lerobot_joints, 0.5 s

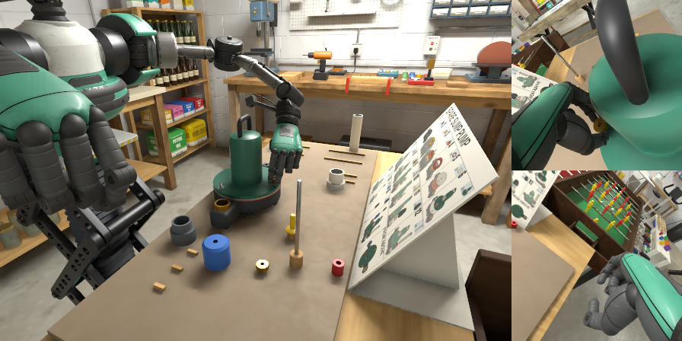R joints 86 73 -62 100 78 -75 22, 535 -360 1124, 0 1 -100, 100 7 0, 14, tips 18 26 107, 17 68 108, 7 43 74, -10 41 66, -22 39 60. L joints 89 50 -102 86 126 -47 -49, 515 138 914, -11 -13 -99, -37 93 -8, 19, tips 14 -26 124, 24 -60 125, 6 -61 126, -10 -40 66, -21 -39 60. Torso joints 290. Base. Camera 753 -484 1254, -38 82 -43, 91 41 -3
{"right_j1.pos": 85.7, "right_j2.pos": 73.2, "right_j3.pos": -62.0, "right_j4.pos": 99.9, "right_j5.pos": 77.7, "right_j6.pos": -75.2, "right_j7.pos": 21.7, "right_grip.pos": 15, "right_thumb_x.pos": 17.6, "right_thumb_y.pos": 26.4, "right_thumb_z.pos": 106.6, "right_index_x.pos": 17.5, "right_index_y.pos": 67.7, "right_index_z.pos": 107.9, "right_middle_x.pos": 6.5, "right_middle_y.pos": 43.3, "right_middle_z.pos": 74.5, "right_ring_x.pos": -10.0, "right_ring_y.pos": 40.6, "right_ring_z.pos": 66.0, "right_little_x.pos": -21.7, "right_little_y.pos": 38.7, "right_little_z.pos": 59.6, "left_j1.pos": 89.2, "left_j2.pos": 50.4, "left_j3.pos": -101.5, "left_j4.pos": 85.9, "left_j5.pos": 125.8, "left_j6.pos": -47.1, "left_j7.pos": -49.2, "left_grip.pos": 20, "left_thumb_x.pos": 14.3, "left_thumb_y.pos": -26.4, "left_thumb_z.pos": 124.4, "left_index_x.pos": 23.6, "left_index_y.pos": -60.4, "left_index_z.pos": 125.4, "left_middle_x.pos": 6.4, "left_middle_y.pos": -61.2, "left_middle_z.pos": 125.7, "left_ring_x.pos": -9.6, "left_ring_y.pos": -40.3, "left_ring_z.pos": 66.0, "left_little_x.pos": -21.4, "left_little_y.pos": -38.9, "left_little_z.pos": 59.6, "t1.pos": 290.4, "forward.pos": 0.0, "left.pos": 0.0, "turn_left.pos": 0.0}

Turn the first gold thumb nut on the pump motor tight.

{"right_j1.pos": 85.7, "right_j2.pos": 73.2, "right_j3.pos": -62.0, "right_j4.pos": 99.9, "right_j5.pos": 77.7, "right_j6.pos": -75.2, "right_j7.pos": 21.6, "right_grip.pos": 15, "right_thumb_x.pos": 17.6, "right_thumb_y.pos": 26.5, "right_thumb_z.pos": 106.6, "right_index_x.pos": 17.6, "right_index_y.pos": 67.5, "right_index_z.pos": 107.9, "right_middle_x.pos": 6.5, "right_middle_y.pos": 43.3, "right_middle_z.pos": 73.7, "right_ring_x.pos": -10.0, "right_ring_y.pos": 40.4, "right_ring_z.pos": 65.5, "right_little_x.pos": -21.5, "right_little_y.pos": 38.6, "right_little_z.pos": 59.7, "left_j1.pos": 85.9, "left_j2.pos": 30.6, "left_j3.pos": -96.0, "left_j4.pos": 55.6, "left_j5.pos": 132.0, "left_j6.pos": -83.8, "left_j7.pos": -89.2, "left_grip.pos": 1, "left_thumb_x.pos": 16.6, "left_thumb_y.pos": -52.7, "left_thumb_z.pos": 116.2, "left_index_x.pos": 21.4, "left_index_y.pos": -46.8, "left_index_z.pos": 120.7, "left_middle_x.pos": 5.5, "left_middle_y.pos": -50.1, "left_middle_z.pos": 120.0, "left_ring_x.pos": -9.5, "left_ring_y.pos": -40.3, "left_ring_z.pos": 60.9, "left_little_x.pos": -20.4, "left_little_y.pos": -39.4, "left_little_z.pos": 55.8, "t1.pos": 290.3, "forward.pos": 0.0, "left.pos": 0.1, "turn_left.pos": 0.0}
